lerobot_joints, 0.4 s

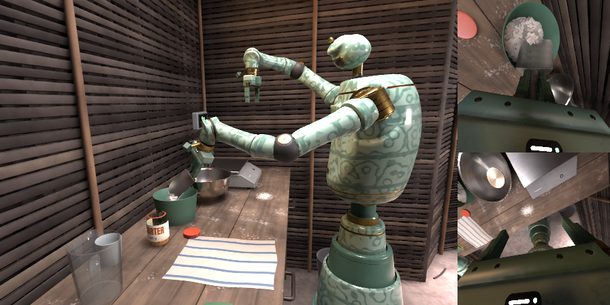R joints 137 25 -113 74 -96 121 -163, 501 -173 475, 0 0 -100, -26 -97 0, 110. L joints 67 25 -45 65 76 -88 -84, 685 219 195, 47 -19 -86, 60 -65 47, 18. Torso joints 380. Camera 294 1183 463, 24 -95 -18, -97 -24 -4
{"right_j1.pos": 136.5, "right_j2.pos": 25.4, "right_j3.pos": -112.6, "right_j4.pos": 74.0, "right_j5.pos": -95.6, "right_j6.pos": 121.1, "right_j7.pos": -162.9, "right_grip.pos": 100, "left_j1.pos": 66.6, "left_j2.pos": 24.7, "left_j3.pos": -44.6, "left_j4.pos": 64.6, "left_j5.pos": 76.1, "left_j6.pos": -88.0, "left_j7.pos": -84.1, "left_grip.pos": 16, "t1.pos": 380.2}

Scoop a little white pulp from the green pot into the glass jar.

{"right_j1.pos": 136.5, "right_j2.pos": 25.4, "right_j3.pos": -112.6, "right_j4.pos": 74.1, "right_j5.pos": -95.6, "right_j6.pos": 121.1, "right_j7.pos": -162.9, "right_grip.pos": 100, "left_j1.pos": 63.5, "left_j2.pos": 26.9, "left_j3.pos": -42.4, "left_j4.pos": 68.5, "left_j5.pos": 74.9, "left_j6.pos": -83.6, "left_j7.pos": -78.1, "left_grip.pos": 1, "t1.pos": 380.3}
